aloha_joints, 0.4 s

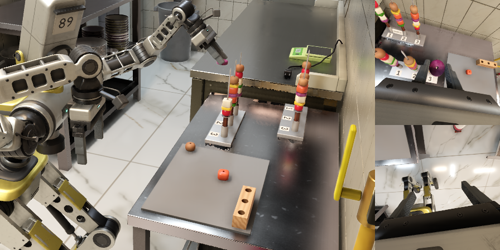R joints 7 129 27 114 -40 99 -144, 279 -292 277, 0 0 -100, 0 -100 0, 110. L joints 95 54 -48 92 -107 94 22, 546 313 316, 70 -11 -70, -15 -99 0, 37. Torso joints 237. Base. Camera 603 -1158 812, -10 88 -46, 99 14 5
[1.653, 0.939, -0.845, 1.602, -1.866, 1.648, 0.391, 0.34, 0.124, 2.253, 0.471, 1.998, -0.693, 1.731, -2.511, 1.00, 0.237, 0.000, 0.000, 0.000]

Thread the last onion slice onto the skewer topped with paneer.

[1.648, 0.869, -0.876, 1.497, -1.913, 1.599, 0.350, 0.30, 0.123, 2.253, 0.471, 1.998, -0.693, 1.731, -2.511, 1.00, 0.237, 0.000, 0.000, 0.000]
